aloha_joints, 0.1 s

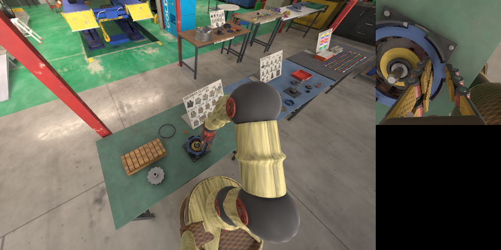R joints 9 -5 52 109 -2 24 35, 404 -64 83, -1 -1 -100, -68 -73 2, 23. Torso joints 307. Base. Camera 47 170 929, 57 -16 -81, -27 -96 0
[0.162, -0.088, 0.908, 1.904, -0.031, 0.426, 0.614, 0.17, 0.307, 0.000, 0.000, 0.000]

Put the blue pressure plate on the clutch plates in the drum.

[0.186, -0.090, 0.915, 1.910, 0.045, 0.404, 0.520, 0.00, 0.307, 0.000, 0.000, 0.000]
